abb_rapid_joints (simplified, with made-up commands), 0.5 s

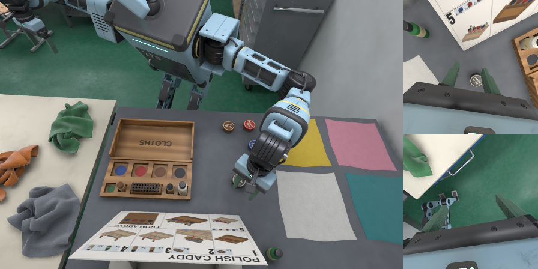R joints -56 83 110 124 104 -110 30, 323 -468 204, 0 0 -100, 0 -100 0, 110. L joints 114 83 -75 93 88 -84 -5, 498 553 135, 25 -1 -97, -25 -97 -5, 50. Torso joints 360. Base. Camera 752 496 770, -50 -21 -84, -45 89 4
T_ROB_R: MoveAbsJ [-56.0,83.2,110.5,124.4,103.8,-109.8,29.9], v10, fine, tool0;
T_ROB_R: g_MoveTo 110.0;
T_ROB_L: MoveAbsJ [113.8,83.1,-74.7,93.3,87.8,-84.4,-4.9], v10, fine, tool0;
T_ROB_L: g_MoveTo 49.8;
Set_torso [359.8];
Set_base [0.0,0.0,0.0];

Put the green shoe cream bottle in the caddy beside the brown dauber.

T_ROB_R: MoveAbsJ [-56.1,83.2,110.5,124.4,103.7,-109.9,29.9], v10, fine, tool0;
T_ROB_L: MoveAbsJ [111.0,88.1,-73.5,87.8,86.2,-77.4,4.9], v200, fine, tool0;
